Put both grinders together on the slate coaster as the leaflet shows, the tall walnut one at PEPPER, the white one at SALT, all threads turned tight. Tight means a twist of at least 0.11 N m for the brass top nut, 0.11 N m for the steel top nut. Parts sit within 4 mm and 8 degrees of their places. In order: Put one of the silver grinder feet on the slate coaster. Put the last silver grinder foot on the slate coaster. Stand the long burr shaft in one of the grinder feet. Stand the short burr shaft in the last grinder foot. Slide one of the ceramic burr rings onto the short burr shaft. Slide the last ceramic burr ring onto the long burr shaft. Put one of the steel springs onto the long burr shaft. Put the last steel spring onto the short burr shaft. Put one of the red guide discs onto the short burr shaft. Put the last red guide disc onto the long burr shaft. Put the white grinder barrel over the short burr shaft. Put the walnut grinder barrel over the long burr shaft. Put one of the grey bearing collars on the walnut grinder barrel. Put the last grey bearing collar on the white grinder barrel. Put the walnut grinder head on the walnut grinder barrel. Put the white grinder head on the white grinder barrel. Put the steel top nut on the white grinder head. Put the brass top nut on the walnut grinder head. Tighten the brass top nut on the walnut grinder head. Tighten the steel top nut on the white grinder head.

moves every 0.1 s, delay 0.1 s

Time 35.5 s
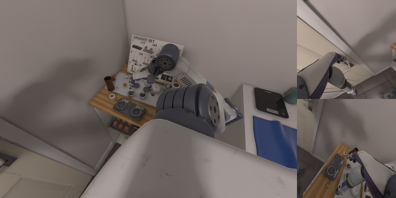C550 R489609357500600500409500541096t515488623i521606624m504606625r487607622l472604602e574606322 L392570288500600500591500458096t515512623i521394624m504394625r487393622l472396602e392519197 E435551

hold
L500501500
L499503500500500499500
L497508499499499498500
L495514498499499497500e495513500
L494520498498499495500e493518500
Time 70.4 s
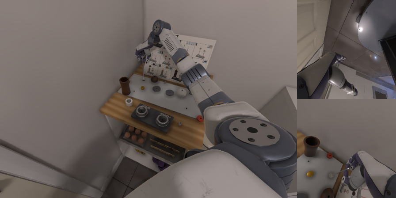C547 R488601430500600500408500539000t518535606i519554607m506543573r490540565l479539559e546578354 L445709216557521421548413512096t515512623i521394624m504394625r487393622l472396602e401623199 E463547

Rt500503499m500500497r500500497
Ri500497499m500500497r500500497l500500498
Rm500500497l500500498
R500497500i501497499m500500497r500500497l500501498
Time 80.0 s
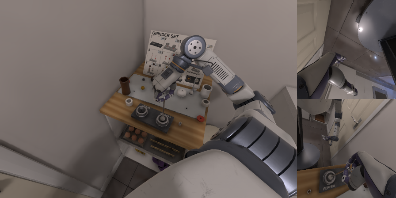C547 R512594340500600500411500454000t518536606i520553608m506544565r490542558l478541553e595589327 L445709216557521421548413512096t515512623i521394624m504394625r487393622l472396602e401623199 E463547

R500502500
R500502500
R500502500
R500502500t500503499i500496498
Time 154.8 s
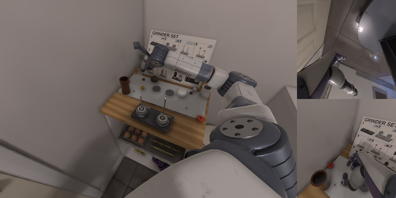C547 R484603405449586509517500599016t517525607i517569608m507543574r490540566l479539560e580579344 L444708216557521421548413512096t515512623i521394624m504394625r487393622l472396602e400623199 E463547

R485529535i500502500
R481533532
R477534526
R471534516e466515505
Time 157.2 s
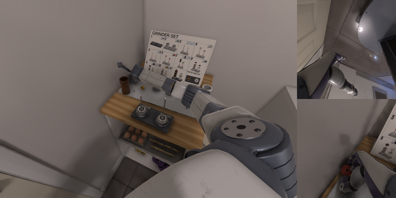C547 R459637423449586509517500599028t516517607i516577607m507543574r490540566l479539560e548596346 L445708216557521421548413512096t515512623i521394624m504394625r487393622l472396602e400623199 E463547

R500505500
R500500500
hold
hold
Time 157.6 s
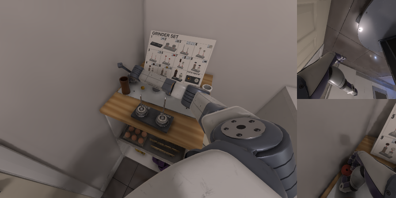C547 R459637423449586509517500599028t516517607i516577607m507543574r490540566l479539560e547596346 L444708216557521421548413512096t515512623i521394624m504394625r487393622l472396602e400623200 E463547

hold
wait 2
Rt500502500i500497500
Rt501505500i501495500
Rt501505500
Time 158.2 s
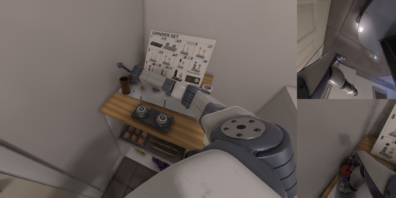C547 R459637423449586509517500599027t516517607i516576607m507543574r490540566l479539560e548596346 L445708216557521421548413512096t515512623i521394624m504394625r487393622l472396602e401623199 E463547

Rt501504500i501495500
Ri500495500
Rt499498500i499500500
Rt500500499i500498499m500500499r500500499l500500499
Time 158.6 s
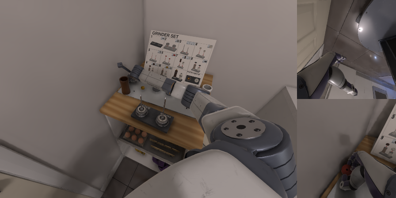C547 R459637423449586509517500599020t517521607i517570608m507543574r490540566l479539560e548596346 L445708216557521421548413512096t515512623i521394624m504394625r487393622l472396602e401623199 E463547

R499501500t500504498i501496498m500500497r500500497l500500497
Rl501500497
Rt501506499i501495499m500500497r500500497
R500501500t500505499m500500497r500500497l501501497
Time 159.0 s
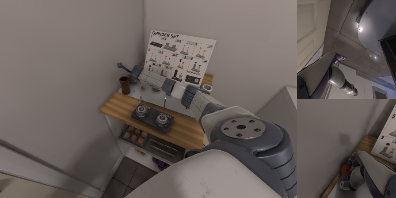C547 R458637423449586509517500599019t517522606i517570607m507543571r490540563l479539557e547596346 L445708216557521421548413512096t515512623i521394624m504394625r487393622l472396602e401623199 E463547

Ri500494499m500500497
Rm500500497r500500497l500500498
Ri501494498m500500497r500500497l500500498
hold
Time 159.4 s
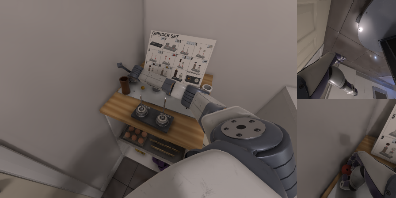C547 R458637423449586509517500599019t517523606i517570608m507543567r491540560l479539554e547596346 L445708216557521421548413512096t515512623i521394624m504394625r487393622l472396602e401623199 E463547

Rt500504499m500500497r499501498l500501498
hold
hold
R503487499500499500500m500501499r500501499l500501499
R508473498500497500500
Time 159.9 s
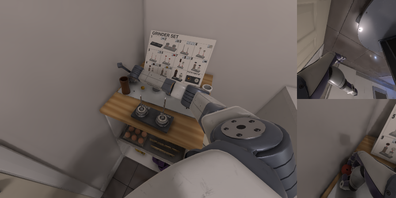C547 R458637423449586508517500599019t517523606i517570608m507543564r490541558l479540552e547596346 L445708216557521421548413512096t515512623i521394624m504394625r487393622l472396602e401623199 E463547

R522464494500493500500
R536467488500488500500m500501499r500501499l500501499
R544469485500486500500
R546470485500484500500
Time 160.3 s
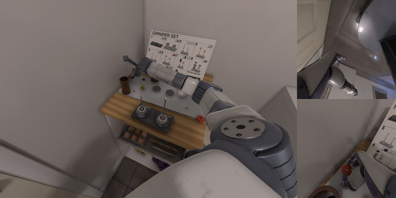C547 R469625419449586503505500600020t517523606i517570608m507545563r490542556l478542551e559592347 L445708216557521421548413512096t515512623i521394624m504394625r487393622l472396602e401623199 E463547

R544469483499484500500
R541470480499483500500
R531472473500481501500e543468487
R521477466500480501500
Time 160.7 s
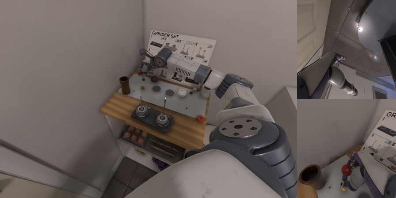C547 R486613412450586491483500599020t517523606i517570608m507545563r490542556l478542551e579581343 L445708216557521421548413512096t515512623i521394624m504394625r487393622l472396602e401623199 E463547

R509482459499480500500
R501485455499480500500
R496487454499480500500
R496487454500480500500
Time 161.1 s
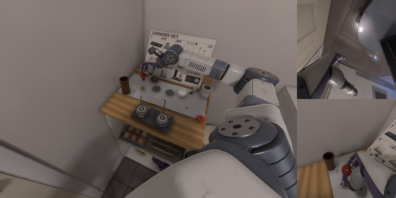C547 R489606397453586480460500592020t517523606i517570608m507545563r490542556l478542551e591571338 L445708216557521421548413512096t515512623i521394624m504394625r487393622l472396602e400623199 E463547

R495487454500479501500
R495487454499479501500
R495487454499480500500
R496487453499480500500
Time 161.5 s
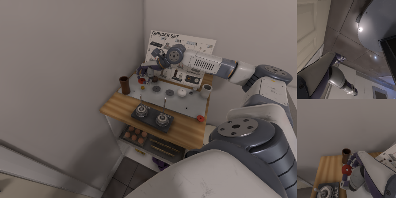C547 R488600375461586466434500575020t517523606i517570608m507545563r490542556l478542551e596567336 L445708216557521421548413512096t515512623i521394624m504394625r487393622l472396602e400623199 E463547

R496487454500480500500
R497489456500481500500
R499498466500485500500
R502507479499490500500
